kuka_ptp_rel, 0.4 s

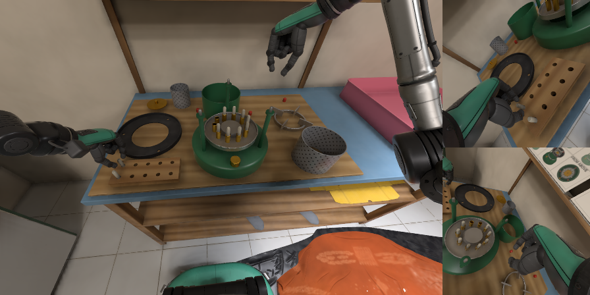R joints 75 39 -27 94 71 -99 -3, 559 -201 276, 0 0 -100, 77 64 0, 9, tips 15 30 124, 15 64 126, 7 44 74, -10 40 66, -22 39 59. L joints 34 82 -32 126 68 -54 22, 457 266 67, -1 -1 -100, -92 38 1, 10, tips 15 -29 124, 15 -65 126, 7 -43 74, -10 -40 66, -21 -39 59. Torso joints 219. Base. Head -6 40. Camera 149 -6 446, 65 -8 -75, -10 -100 2

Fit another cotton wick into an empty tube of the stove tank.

R: GRIP(9.2)
L: PTP_REL {A1 -0.39, A2 -0.29, A3 -0.40, A4 -0.26, A5 -0.71, A6 0.49, A7 0.05}
L: GRIP(5.3)
L: SET_thumb({thumb_x -0.1, thumb_y -4.1, thumb_z 0.0})
L: SET_index({index_x 0.2, index_y 5.2, index_z 0.0})
